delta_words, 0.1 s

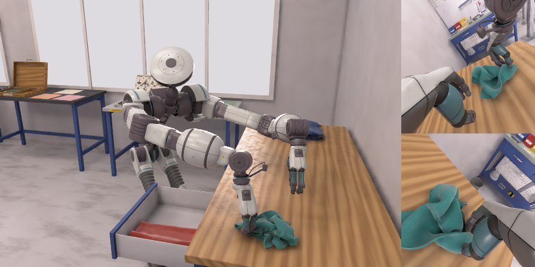R 177 741 1136, -3 94 34, 8 34 -94, 36, tips 21 30 153, 30 86 155, 6 86 154. L 388 645 1254, 0 100 0, 5 0 100, 39, tips 21 -28 153, 30 -87 154, 6 -87 154. Base. Camera 1587, 0 31 95, 100 0 0

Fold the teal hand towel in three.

R down 1 tipaway 3 open 1t500500500i500500500m500500500 L right 0 close 1t500501500i500499500m500500500 B500500500
